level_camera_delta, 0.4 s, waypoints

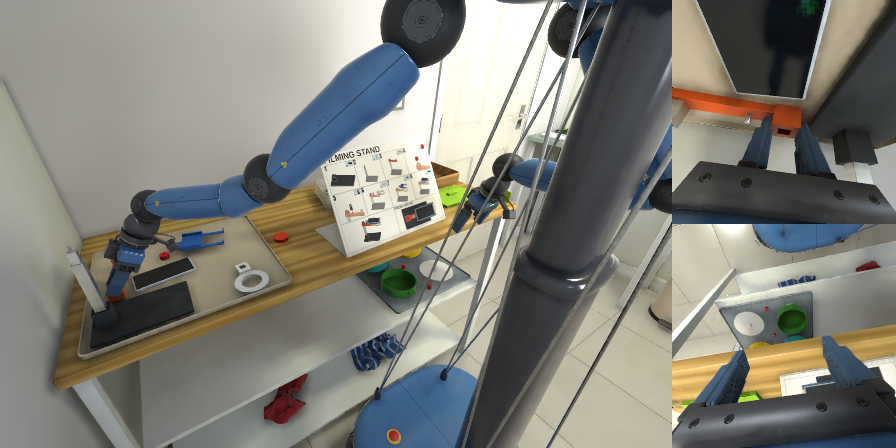R 411 496 861, -18 94 30, -86 0 -51, 94. L -543 501 584, -49 82 -29, 51 0 -86, 31. Base. Camera 538, -1 50 87, 100 1 0

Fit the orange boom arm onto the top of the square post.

R500500500 L500456498500508496469 B500500500
